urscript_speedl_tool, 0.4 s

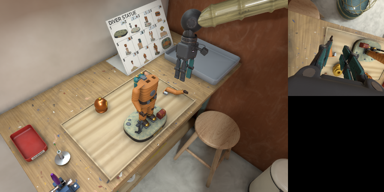R 195 575 682, -1 97 -23, -73 -17 -66, 34. Base. Camera 725, 2 73 69, 100 -3 0

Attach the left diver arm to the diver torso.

speedl(in_tool([-0.073, -0.073, 0.055, -0.22, 0.75, 0.01]), a=5)
rq_move(177)
set_base([0.000, 0.000, 0.000])
